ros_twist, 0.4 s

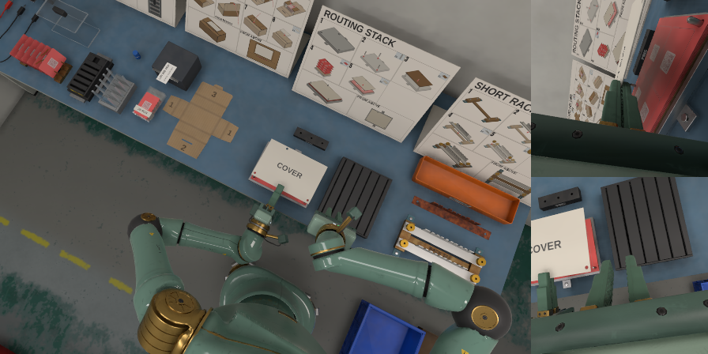R 457 26 178, 54 3 -84, 5 -100 -1, 17. L 464 192 83, 100 1 -5, -5 -4 -100, 1. Base. Camera 290 151 1101, 18 9 -98, 49 -87 0

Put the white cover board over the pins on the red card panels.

right_twist: {linear: {x: 0.002, y: 0.001, z: -0.014}, angular: {x: -0.01, y: 0.00, z: -0.01}}
right_gripper: {position: 0.017}
left_twist: {linear: {x: 0.002, y: 0.005, z: -0.053}, angular: {x: 0.06, y: 0.06, z: 0.05}}
left_gripper: {position: 0.000}
cmd_vel: {linear: {x: 0.000, y: 0.000}, angular: {z: 0.000}}
